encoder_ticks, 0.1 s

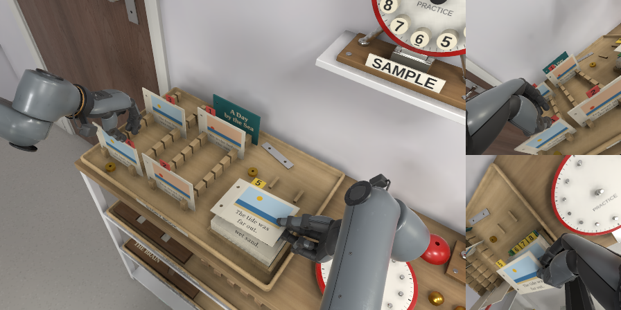R joints 40 45 -29 74 96 -90 92, 594 -185 113, -28 93 -23, 12 -20 -97, 0, tips 16 40 123, 24 53 125, 6 52 123, -13 42 57. L joints 38 79 -62 136 23 -69 87, 519 203 156, 11 2 -99, -99 -11 -11, 12, tips 17 -32 123, 25 -61 125, 6 -61 124, -13 -41 66. Torso joints 639. Base. Camera 252 -340 727, 50 43 -75, 67 -74 2
2498,2563,1714,2892,3140,1025,3100,0,16,40,123,24,53,125,6,52,123,-13,42,57,2484,2947,1343,3591,2310,1264,3037,12,17,-32,123,25,-61,125,6,-61,124,-13,-41,66,639,0,0,2048

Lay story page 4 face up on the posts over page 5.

2501,2558,1710,2880,3138,1024,3089,0,21,68,108,22,34,116,6,39,116,-13,42,58,2490,2947,1316,3583,2290,1278,3052,12,17,-32,123,24,-61,125,6,-60,124,-13,-41,67,638,0,0,2048
